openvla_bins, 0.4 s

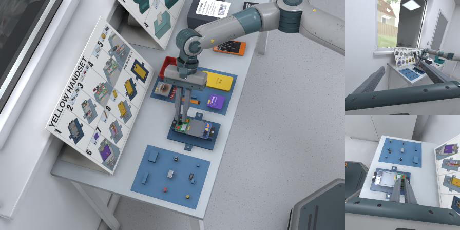R 28 5 1526, -9 87 49, -94 -23 23, 12. L 101 447 1025, -51 -70 51, 79 -62 -6, 128. Base. Camera 1407, -10 -47 -88

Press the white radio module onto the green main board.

128 131 133 128 128 128 5 128 128 128 128 128 128 255 128 128 128
